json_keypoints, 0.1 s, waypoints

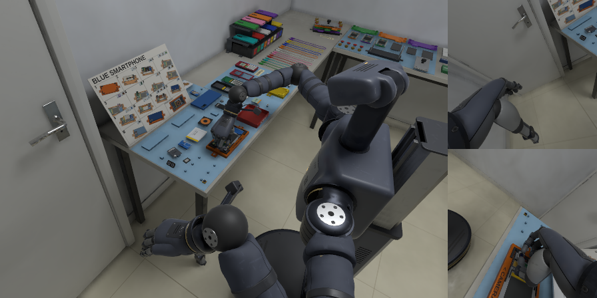R 456 -133 29, -4 1 -100, 20 98 0, 4, tips 18 32 107, 18 58 109, 7 44 65, -10 41 58, -21 41 53. L 364 405 219, 0 0 -100, -100 0 0, 96, tips 15 12 123, 21 -106 124, 4 -106 125, -13 -107 122, -28 -104 102. Base. Camera 203 635 800, 23 -68 -69, -93 -37 7
{"right": {"points": [460.9, -134.2, 148.8, 453.2, -144.9, 29.0, 458.0, -121.7, 28.9], "thumb": [17.8, 32.2, 107.4], "index": [18.3, 57.5, 108.7], "middle": [6.8, 44.2, 65.3], "ring": [-9.9, 41.5, 58.4], "little": [-21.5, 40.9, 52.8]}, "left": {"points": [364.5, 405.3, 338.9, 306.5, 405.2, 218.9, 422.5, 405.3, 218.8], "thumb": [15.1, 12.0, 123.1], "index": [21.1, -105.7, 124.2], "middle": [4.0, -106.2, 125.3], "ring": [-12.5, -106.9, 121.5], "little": [-28.1, -104.4, 102.2]}, "base": [0.0, 0.0, 0.000]}

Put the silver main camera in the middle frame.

{"right": {"points": [459.8, -134.4, 145.8, 453.7, -143.2, 25.8, 457.6, -123.4, 25.9], "thumb": [17.6, 36.2, 104.9], "index": [19.6, 51.5, 105.9], "middle": [6.8, 44.3, 65.4], "ring": [-10.5, 41.1, 58.9], "little": [-21.0, 40.9, 52.7]}, "left": {"points": [364.8, 405.4, 338.8, 306.8, 405.3, 218.8, 422.8, 405.4, 218.8]}}
